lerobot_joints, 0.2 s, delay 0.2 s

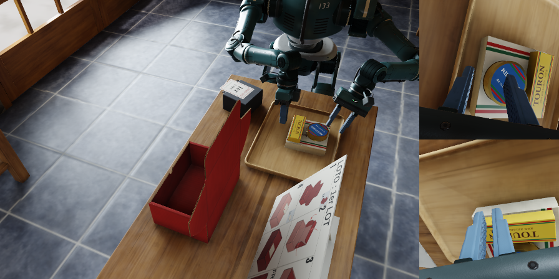R joints 78 0 -59 62 -126 99 145, 590 21 88, 25 7 -96, -97 7 -25, 9. L joints 71 46 -58 94 -105 77 44, 579 195 92, 41 -32 -85, -4 -94 33, 38. Torso joints 266. Base. Camera 1523 118 925, -65 -26 -71, -34 94 -4
{"right_j1.pos": 78.5, "right_j2.pos": 0.0, "right_j3.pos": -58.5, "right_j4.pos": 62.1, "right_j5.pos": -125.8, "right_j6.pos": 98.6, "right_j7.pos": 144.9, "right_grip.pos": 9, "left_j1.pos": 71.4, "left_j2.pos": 46.0, "left_j3.pos": -58.3, "left_j4.pos": 94.2, "left_j5.pos": -104.8, "left_j6.pos": 77.2, "left_j7.pos": 44.4, "left_grip.pos": 35, "t1.pos": 265.9, "forward.pos": 0.0, "left.pos": 0.0, "turn_left.pos": 0.0}

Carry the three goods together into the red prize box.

{"right_j1.pos": 78.5, "right_j2.pos": 0.0, "right_j3.pos": -58.5, "right_j4.pos": 62.1, "right_j5.pos": -125.8, "right_j6.pos": 98.6, "right_j7.pos": 144.9, "right_grip.pos": 9, "left_j1.pos": 71.6, "left_j2.pos": 44.1, "left_j3.pos": -57.8, "left_j4.pos": 93.5, "left_j5.pos": -108.6, "left_j6.pos": 82.1, "left_j7.pos": 74.7, "left_grip.pos": 35, "t1.pos": 265.9, "forward.pos": 0.0, "left.pos": -0.2, "turn_left.pos": 0.0}
